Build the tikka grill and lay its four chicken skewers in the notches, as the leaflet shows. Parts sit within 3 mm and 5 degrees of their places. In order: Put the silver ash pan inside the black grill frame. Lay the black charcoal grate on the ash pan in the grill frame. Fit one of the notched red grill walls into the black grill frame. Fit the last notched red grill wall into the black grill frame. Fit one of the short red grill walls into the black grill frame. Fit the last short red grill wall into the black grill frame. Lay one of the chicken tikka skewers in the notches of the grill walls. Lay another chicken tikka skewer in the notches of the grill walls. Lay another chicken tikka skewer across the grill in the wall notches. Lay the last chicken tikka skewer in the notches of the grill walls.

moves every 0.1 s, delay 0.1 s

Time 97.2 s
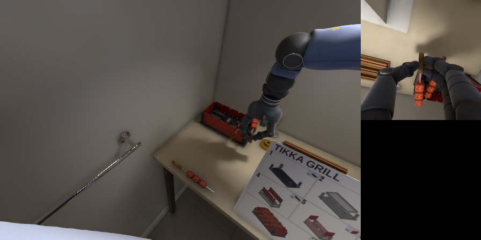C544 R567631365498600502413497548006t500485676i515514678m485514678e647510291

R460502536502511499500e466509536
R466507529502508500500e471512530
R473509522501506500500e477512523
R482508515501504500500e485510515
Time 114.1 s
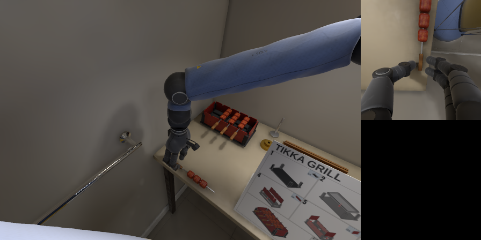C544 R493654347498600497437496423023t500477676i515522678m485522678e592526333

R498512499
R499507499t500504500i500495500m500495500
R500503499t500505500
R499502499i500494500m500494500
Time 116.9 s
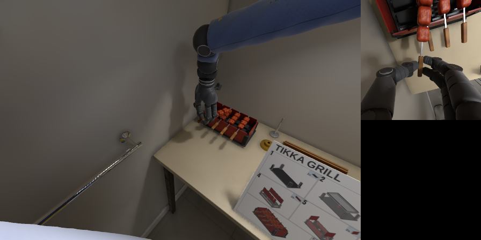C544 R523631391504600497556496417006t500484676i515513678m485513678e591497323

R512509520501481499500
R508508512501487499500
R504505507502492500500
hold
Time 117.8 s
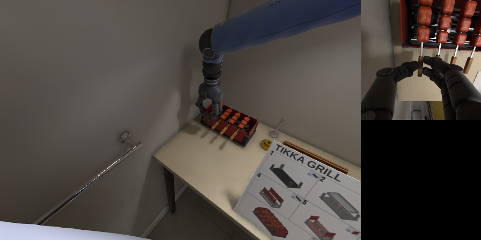C544 R529635399504600500577497436006t500484676i515513678m485513678e587497324

R499498499500500499500
hold
hold
hold
R499503499t500519491i500482492
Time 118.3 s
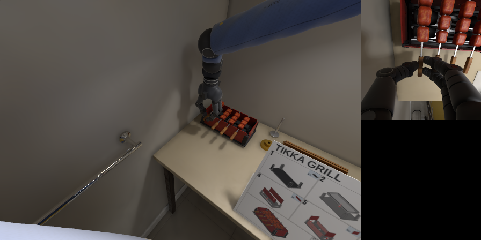C544 R529635399505600500577496436006t500484676i515513678m485513678e587497324

R499508498501500500500
R499510498
R499509498501500499500
R499507499
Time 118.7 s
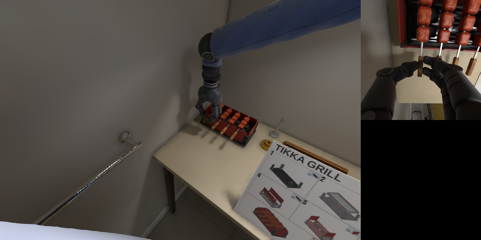C544 R529638399504600500577497436006t500484676i515513678m485513678e587499325

R499506499t500515494i500486494m500488496
R499505500t500505498i500495498m500496499
R499504500t500499500i500501500m500501500
Rt500498500i500502500m500502500
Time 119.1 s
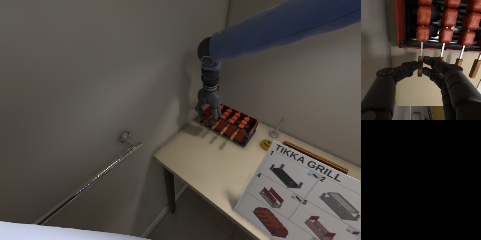C544 R528642399505600501577496436007t500483676i515513678m485513678e587501326

Rt500497500i500503500m500503500
Rt500497500i500504500m500504500
hold
R499499499t500499500i500504500m500503500
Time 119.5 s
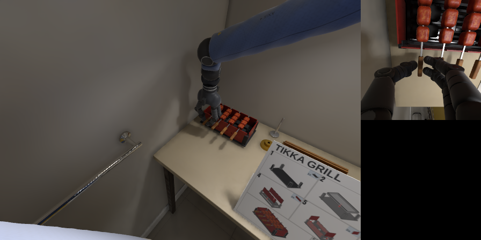C544 R529642399505600501577497436014t500480676i515517679m485517678e587501326

R499497499m500502500
R499491499m500502500
R499481499t500499500
R501468497
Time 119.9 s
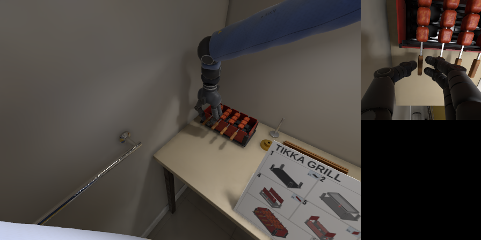C544 R528640399505600501577497436018t500479676i515520679m485519678e587500325

R502457494t500494500i500505499m500506500
R504452490t500486500i500514499m500514500e505470482
R505453488t500480500i500520500m500520500e505470481
R504460490
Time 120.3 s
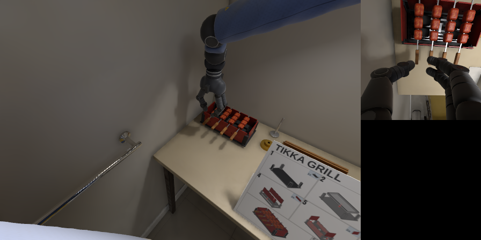C544 R530625396505600501577497436028t500474676i515524678m485524678e589489319

R503470492t500491500
R502481495
R500488497
hold
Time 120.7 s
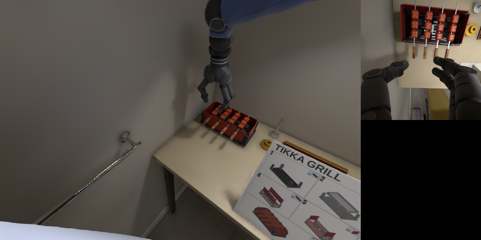C544 R532611393505600501577497436059t500459676i515540678m485540678e591480313

R498498499
hold
hold
hold
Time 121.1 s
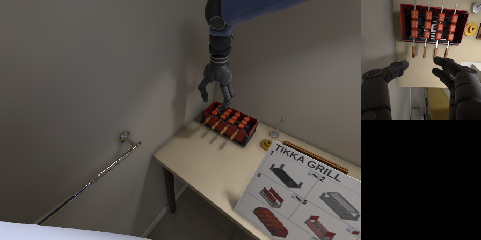C544 R532610393505600501577497436059t500458676i515540678m485540678e591479312

hold
hold
hold
hold
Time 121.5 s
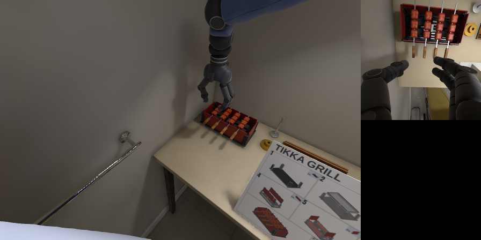C544 R532610393505600501577497436059t500458676i515540678m485540678e591479312

done
